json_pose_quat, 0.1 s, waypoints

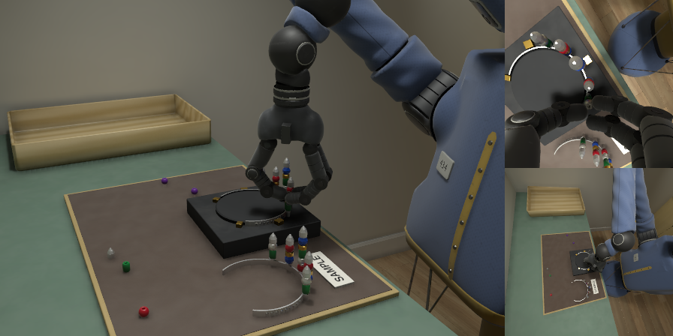R 517 36 859, 0 0 -100, -90 43 0, 1, tips 0 -13 158, 15 13 160, -15 7 158. Base. Camera 767 856 1262, -20 -91 -37, -98 22 0
{"arm": {"position": [0.517, 0.036, 0.859], "rotation": [0.001, 0.532, -0.847, -0.001], "gripper": 0.001, "thumb": [0.000, -0.013, 0.158], "index": [0.015, 0.013, 0.160], "middle": [-0.015, 0.007, 0.158]}, "base": [0.000, 0.000, 0.000]}

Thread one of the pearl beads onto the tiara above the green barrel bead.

{"arm": {"position": [0.517, 0.037, 0.855], "rotation": [0.000, 0.538, -0.843, -0.001], "gripper": 0.000, "thumb": [0.000, -0.010, 0.156], "index": [0.015, 0.009, 0.158], "middle": [-0.015, 0.008, 0.158]}, "base": [0.000, -0.001, 0.000]}
